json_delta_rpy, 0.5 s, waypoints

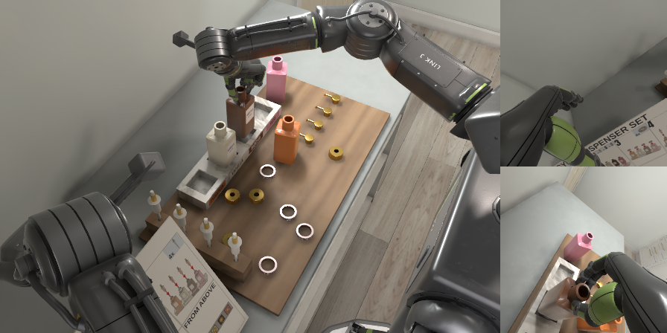R 594 -233 183, 0 -1 -100, -6 -100 1, 20, tips 15 29 124, 24 66 126, 7 64 125, -10 43 56, -22 42 50. L 467 355 411, 0 0 -100, -100 0 0, 96, tips 15 12 123, 21 -106 124, 4 -106 125, -13 -107 122, -28 -104 102. Base. Camera 158 455 920, 32 -54 -78, -86 -51 -1

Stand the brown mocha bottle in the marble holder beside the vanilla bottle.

{"right": {"position": {"x": -1.6, "y": -1.0, "z": -12.0}, "rotation": {"roll": -0.8, "pitch": -0.9, "yaw": -0.1}, "grip": 0.06, "thumb": {"thumb_x": 2.4, "thumb_y": 16.1, "thumb_z": -5.1}, "index": {"index_x": -1.7, "index_y": -11.0, "index_z": -3.5}, "middle": {"middle_x": -0.3, "middle_y": -4.9, "middle_z": -2.1}, "ring": {"ring_x": -0.3, "ring_y": -0.6, "ring_z": 0.3}, "little": {"little_x": 0.4, "little_y": 0.0, "little_z": -0.1}}, "left": {"position": {"x": -0.2, "y": -0.1, "z": 0.1}, "thumb": {"thumb_x": 0.0, "thumb_y": -0.1, "thumb_z": 0.0}}, "base": {"forward": 0.0, "left": 0.1, "turn_left": 0.0}}
